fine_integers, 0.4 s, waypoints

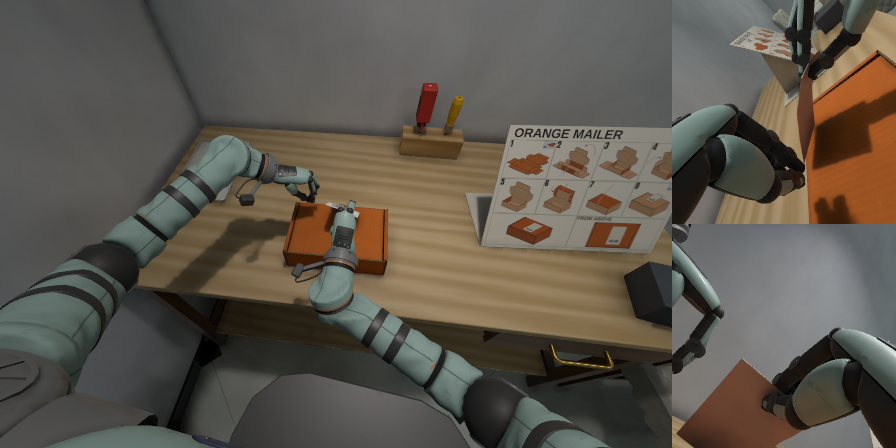R 505 97 162, 88 12 -46, 47 -14 87, 0, tips 14 34 103, 17 41 105, 3 41 105. L 547 188 133, 11 -26 -96, -39 88 -28, 0, tips 12 -34 104, 18 -42 105, 3 -41 105. Base. Head 13 48. Camera 118 19 641, 58 15 -80, 22 -98 -2
50511,9663,16186,16542,15504,11282,0,1399,3356,10345,1709,4123,10511,253,4120,10504,54733,18844,13258,-6272,29916,-4272,0,1236,-3410,10397,1821,-4178,10493,325,-4057,10506,0,0,0,2202,8374

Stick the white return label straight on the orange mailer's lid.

50481,9714,16310,16534,15509,11279,0,1596,4918,9691,1701,3250,10103,319,3760,10293,54749,18861,13238,-6274,29917,-4274,0,1268,-3707,10351,1728,-3904,10404,339,-3977,10415,2,17,2,2178,8369
